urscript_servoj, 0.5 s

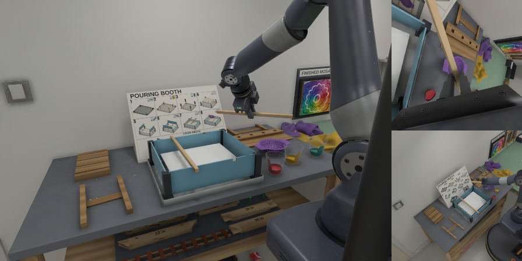R joints -17 24 95 -46 57 3, 521 3 195, 36 -52 -77, 51 -58 63, 15. Torso joints 499. Base. Camera -238 467 443, 90 -28 -34, -31 -95 -4
servoj([-0.3019, 0.4194, 1.6629, -0.8046, 0.9994, 0.0446])
rq_move(221)
set_torso([0.499])
set_base([0.000, 0.000, 0.0000])

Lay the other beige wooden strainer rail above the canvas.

servoj([-0.5733, 0.5503, 1.5429, -0.7424, 1.3372, 0.4627])
rq_move(255)
set_base([0.000, 0.000, -0.0001])
